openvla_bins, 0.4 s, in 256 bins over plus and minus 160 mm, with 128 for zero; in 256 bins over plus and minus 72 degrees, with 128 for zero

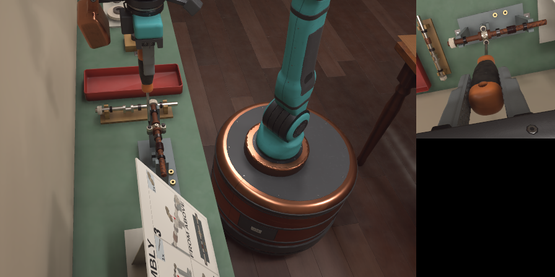R -119 -150 786, -8 65 75, 21 75 -63, 31. Camera 1684, 8 -65 -75

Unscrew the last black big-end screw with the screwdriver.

128 130 131 128 128 128 1
